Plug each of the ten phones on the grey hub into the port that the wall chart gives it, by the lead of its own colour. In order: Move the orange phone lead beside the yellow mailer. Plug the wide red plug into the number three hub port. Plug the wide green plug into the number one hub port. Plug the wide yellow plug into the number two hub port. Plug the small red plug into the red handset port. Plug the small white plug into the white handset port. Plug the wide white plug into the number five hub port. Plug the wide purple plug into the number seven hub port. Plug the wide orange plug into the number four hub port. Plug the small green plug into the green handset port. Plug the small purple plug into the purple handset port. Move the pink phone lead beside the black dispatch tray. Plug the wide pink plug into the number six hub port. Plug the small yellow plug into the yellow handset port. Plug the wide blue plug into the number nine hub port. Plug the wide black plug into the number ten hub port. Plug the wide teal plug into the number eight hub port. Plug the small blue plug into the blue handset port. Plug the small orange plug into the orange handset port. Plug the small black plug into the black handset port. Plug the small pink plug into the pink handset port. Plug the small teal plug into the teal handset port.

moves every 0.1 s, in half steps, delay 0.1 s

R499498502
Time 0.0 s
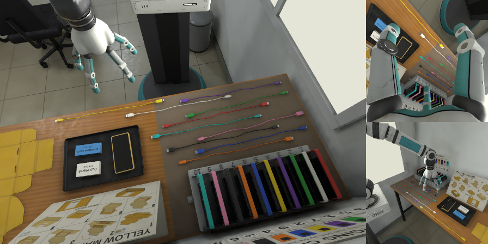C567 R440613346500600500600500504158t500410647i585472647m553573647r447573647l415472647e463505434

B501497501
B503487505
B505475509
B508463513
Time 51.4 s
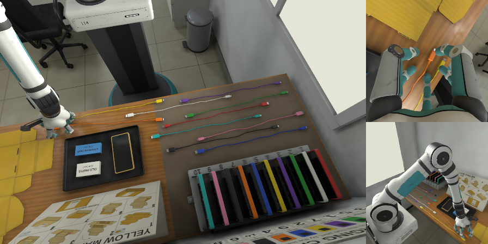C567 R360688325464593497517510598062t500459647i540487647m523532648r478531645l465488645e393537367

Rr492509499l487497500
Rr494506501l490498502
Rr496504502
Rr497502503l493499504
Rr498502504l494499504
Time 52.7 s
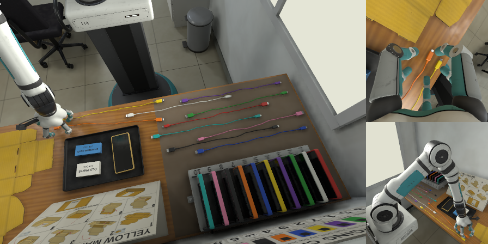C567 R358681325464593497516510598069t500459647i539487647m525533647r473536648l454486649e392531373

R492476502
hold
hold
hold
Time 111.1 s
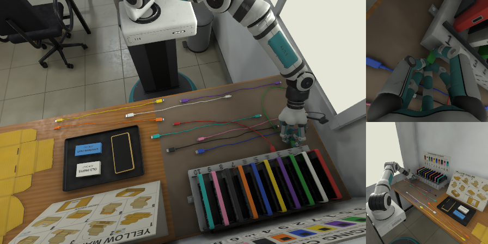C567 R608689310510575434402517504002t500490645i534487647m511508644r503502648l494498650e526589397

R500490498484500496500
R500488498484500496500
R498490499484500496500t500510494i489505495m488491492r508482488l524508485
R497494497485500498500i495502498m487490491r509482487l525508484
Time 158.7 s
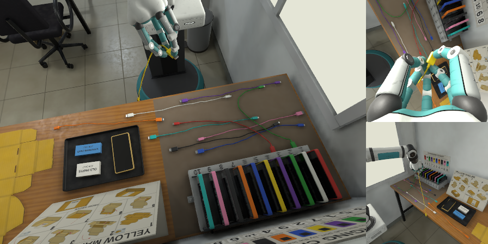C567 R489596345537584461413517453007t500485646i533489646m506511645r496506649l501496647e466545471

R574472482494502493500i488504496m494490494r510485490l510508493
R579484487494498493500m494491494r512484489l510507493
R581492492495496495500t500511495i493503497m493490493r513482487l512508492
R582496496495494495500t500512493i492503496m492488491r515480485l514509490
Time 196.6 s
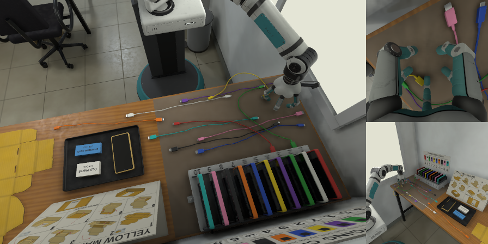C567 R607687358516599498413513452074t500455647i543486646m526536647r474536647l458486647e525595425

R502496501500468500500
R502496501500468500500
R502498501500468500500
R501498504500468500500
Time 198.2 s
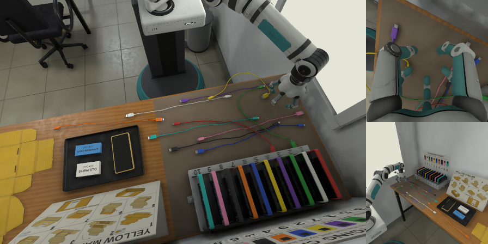C567 R608682358513599509468513406074t500455647i543486646m526536647r474536647l458486647e527602422

R485496499499532504500
R486496501499534504500
R485498499499534504500
R487498499499532504500
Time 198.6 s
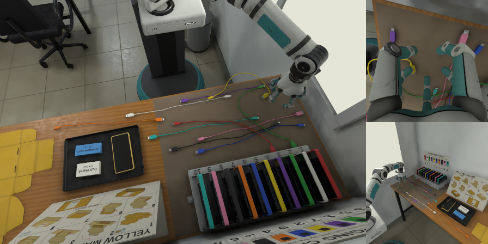C567 R606680358512599505445511417074t500455647i543486646m526536647r474536647l458486647e525597423

R487496499497532505500
R488496501497532505500
R488498501499532504500
R485498499499532504500
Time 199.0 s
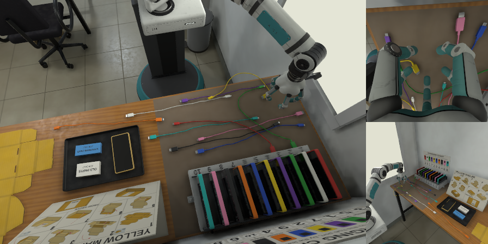C567 R603680358509600502426508433074t500455647i543486646m526536647r474536647l458486647e525595424

R485496499499532504500
R488496501499532504500
R488498501499532504500
R487498499499532504500
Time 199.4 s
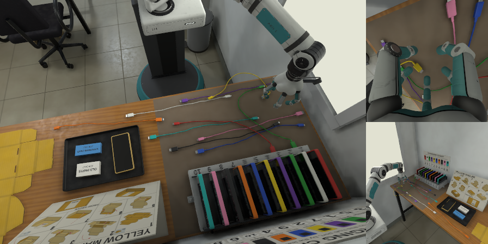C567 R601680357506600499411505454074t500455647i543486646m526536647r474536647l458486647e524593425

R487496499497532505500
R488496501497530505500
R492498502499518502500
R496498501500506500500
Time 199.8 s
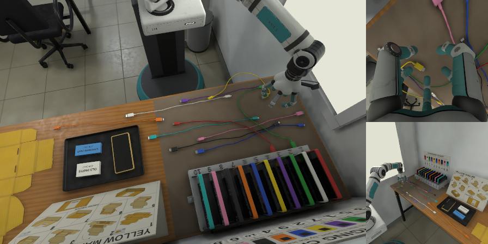C567 R599680357502600497404501473074t500455647i543486646m526536647r474536647l458486647e524592425

hold
hold
hold
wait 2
R484498504494504501500
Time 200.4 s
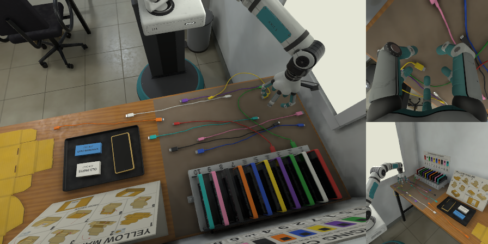C567 R599680356502600497403501476074t500455647i543486646m526536647r474536647l458486647e524592425

R471500507488508503500
R460502512484512504500
R455504511481512505500
R461504510483510504500
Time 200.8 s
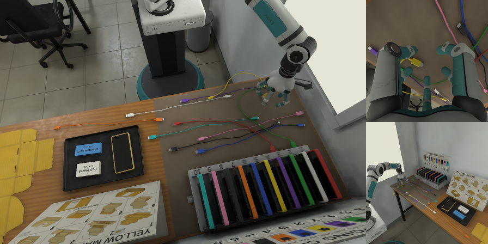C567 R591681358498599486401496484074t500455647i543486646m526536647r474536647l458486647e520583430

R469502510486508503500
R477502506490508502500
R481502505492506502500
R488510503
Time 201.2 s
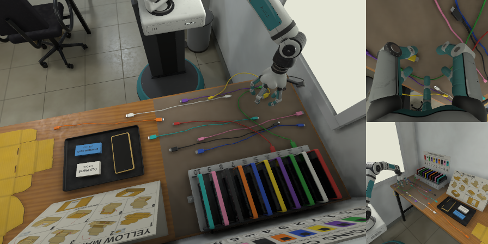C567 R586683359496598478401493490074t500455647i543486646m526536647r474536647l458486647e518578433

R495516503
R499522502
R498522500
R498512500
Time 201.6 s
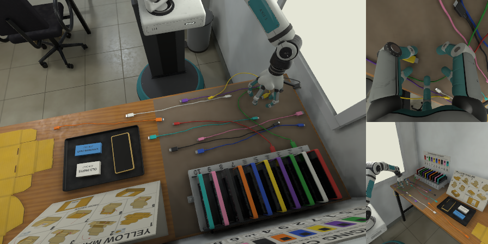C567 R586687359495597478401493490074t500455647i543486646m526536647r474536647l458486647e519580432

hold
hold
hold
hold
R501498494
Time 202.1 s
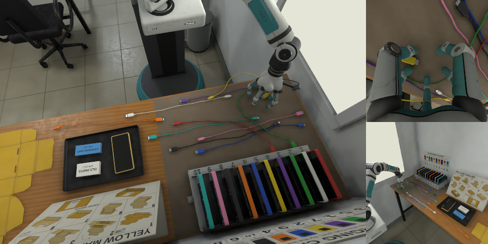C567 R586688359495597478401493490074t500455647i543486646m526536647r474536647l458486647e519580432

R505498486
R508498482
R510498481
R508498482
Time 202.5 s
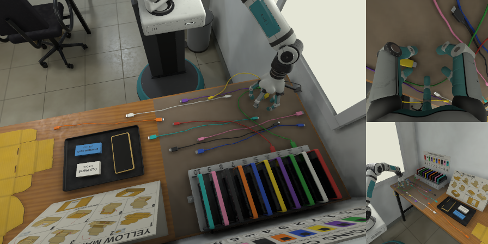C567 R588688355495597478401493490074t500455647i543486646m526536647r474536647l458486647e521583430

R508496482
R510498483
R515498484
R515498484
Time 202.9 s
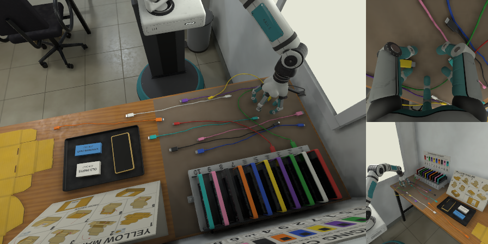C567 R590688351495597478401493490074t500455647i543486646m526536647r474536647l458486647e523588428

R515496484
R518496487
R520496491
R523498494
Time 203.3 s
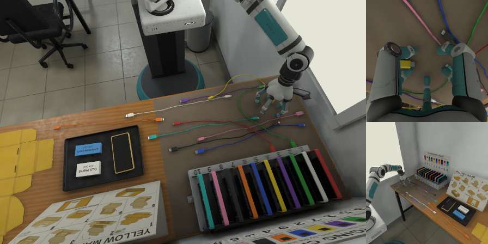C567 R595688348495597478401493490074t500455647i543486646m526536647r474536647l458486647e525593426

R521496495
R512486497
R502474500
R498458500
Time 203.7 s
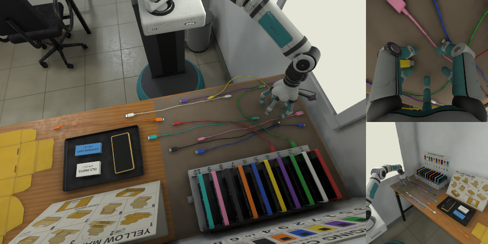C567 R598685347495597478401493490074t500455647i543486646m526536647r474536647l458486647e527596426

R497454505
R500468518507500496500
R504488532513500495500
R503500538517500496500
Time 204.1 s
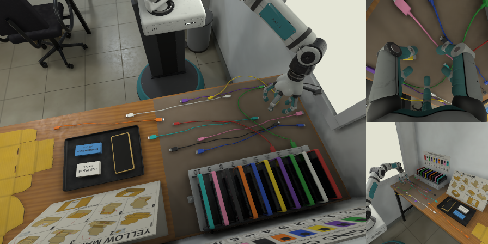C567 R599679350497598483401495490074t500455647i543486646m526536647r474536647l458486647e525593427

R504502540517500496500
R504500540517500494500
R505500538515500494500
R502500524510500498500
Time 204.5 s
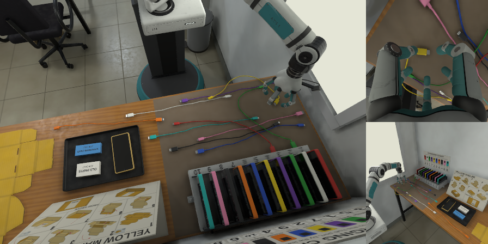C567 R600680359501600495401500489074t500455647i543486646m526536647r474536647l458486647e525591427

R499498511504500499500
hold
hold
R498498500
hold
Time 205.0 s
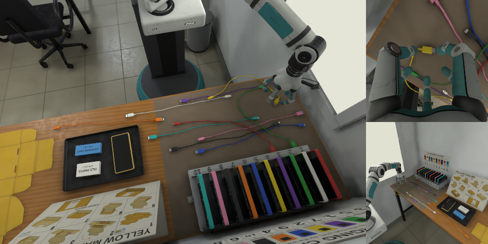C567 R600680360501600496401501489074t500455647i543486646m526536647r474536647l458486647e525591427

hold
hold
R498498500500484500500
R498498500500466500500
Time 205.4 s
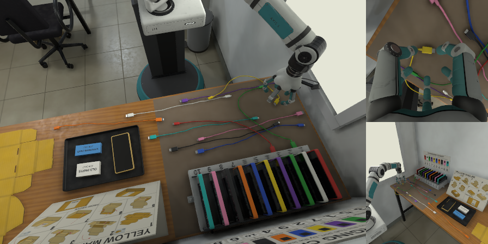C567 R601680360501600497401501485074t500455647i543486646m526536647r474536647l458486647e525591427

R498498500502446500500
R499496502502430500500
R500498502500422500500
R500498502500416500500
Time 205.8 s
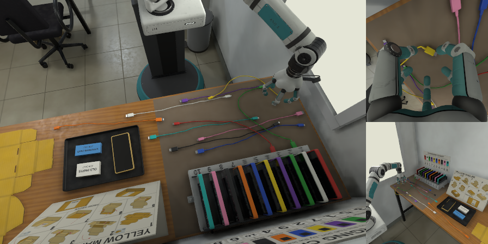C567 R601680360502600498416501446074t500455647i543486646m526536647r474536647l458486647e525592427

R500498502500414500500
R500496500500414500500
R500496502500414500500
R500498502501412498500
